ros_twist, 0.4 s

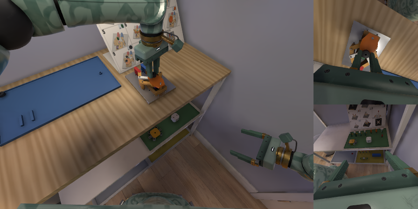R 381 -344 697, 55 65 -52, 77 -64 2, 110. L 574 22 901, 0 0 -100, -75 66 0, 23. Base. Camera 194 1 1235, 57 1 -82, 2 -100 0

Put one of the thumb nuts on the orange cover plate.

right_twist: {linear: {x: 0.000, y: 0.000, z: 0.000}, angular: {x: 0.00, y: 0.00, z: 0.00}}
right_gripper: {position: 0.110}
left_twist: {linear: {x: 0.001, y: -0.001, z: -0.012}, angular: {x: 0.00, y: 0.00, z: 0.00}}
left_gripper: {position: 0.000}
cmd_vel: {linear: {x: 0.000, y: 0.000}, angular: {z: 0.000}}
